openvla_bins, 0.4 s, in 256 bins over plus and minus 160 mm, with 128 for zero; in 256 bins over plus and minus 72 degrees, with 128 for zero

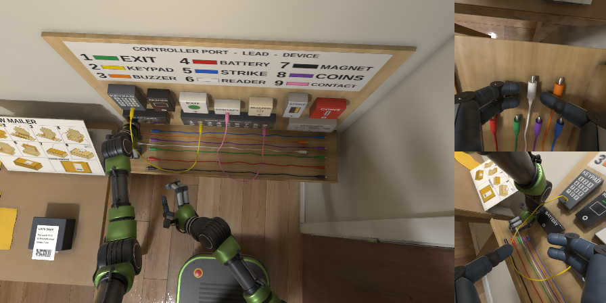R -200 126 1098, -58 -71 39, 46 -68 -57, 48, tips 0 -33 130, 12 32 131, -12 32 131. L -345 -28 1312, 2 22 98, 6 -97 21, 27, tips 0 22 129, 12 -22 131, -12 -22 130. Base. Camera 1268, -2 -22 -98

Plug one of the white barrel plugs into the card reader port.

128 128 128 128 128 128 97 128 128 128 128 128 128 128 128 128 129 128 128 128 128 128 36 128 125 128 128 132 128 128 131 128 128 128 128
